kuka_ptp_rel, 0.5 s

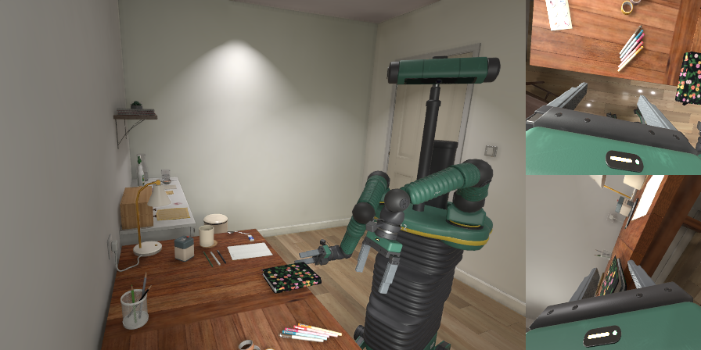R joints -20 99 -18 114 42 -103 91, 496 -326 34, 94 -35 0, -20 -53 -83, 64. L joints 19 55 48 70 -42 58 4, 660 112 212, 22 -10 -97, -42 -91 0, 110. Torso joints 632. Base. Camera 1472 509 724, -64 -73 -22, -76 65 2

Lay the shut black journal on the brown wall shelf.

R: PTP_REL {A1 0.82, A2 -0.39, A3 3.66, A4 -4.34, A5 -1.46, A6 0.48, A7 13.72}
R: GRIP(56.5)
L: PTP_REL {A1 0.05, A2 -0.01, A3 0.02, A4 0.00, A5 0.02, A6 0.01, A7 -0.05}
